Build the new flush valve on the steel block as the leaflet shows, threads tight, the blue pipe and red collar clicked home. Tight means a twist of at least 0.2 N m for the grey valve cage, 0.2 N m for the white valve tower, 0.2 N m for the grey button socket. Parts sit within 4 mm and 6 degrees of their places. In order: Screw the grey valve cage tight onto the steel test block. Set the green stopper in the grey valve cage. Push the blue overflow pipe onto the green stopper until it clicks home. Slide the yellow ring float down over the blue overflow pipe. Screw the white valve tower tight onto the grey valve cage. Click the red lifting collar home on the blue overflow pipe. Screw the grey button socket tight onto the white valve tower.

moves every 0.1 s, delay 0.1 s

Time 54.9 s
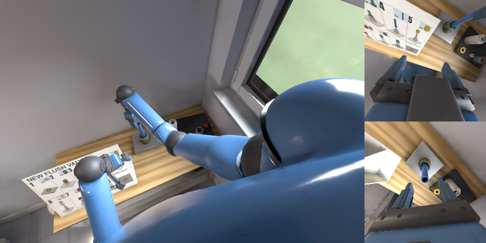C557 R442673363500600501532499595062e501633308 L429662300493594534581486556094e447652216

R542530496499507499500
R540535496499506500500
R539535496500506500500
R538535497500506499500
R538535497500506499500
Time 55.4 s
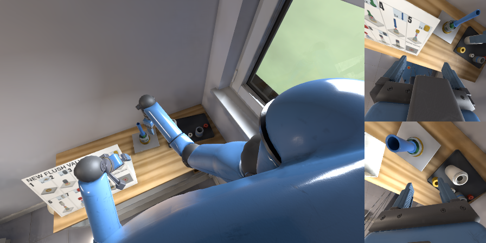C557 R464690361500600500543500590062e516644299 L428662300493594534581486556094e446652216

R538535497500506500500
R537536498500506500500
R531538501501505500500
R523538505501504500500
R513530506501503500500
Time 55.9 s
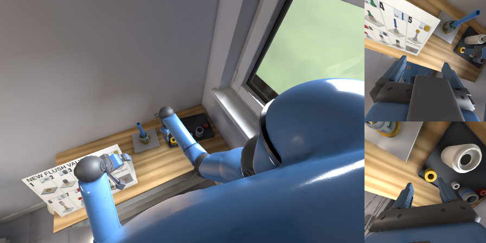C557 R483711360500600500553500585062e525648293 L428662300493594534581486556094e446652216

R504521504
R499512502
R499505500
R500501499
hold
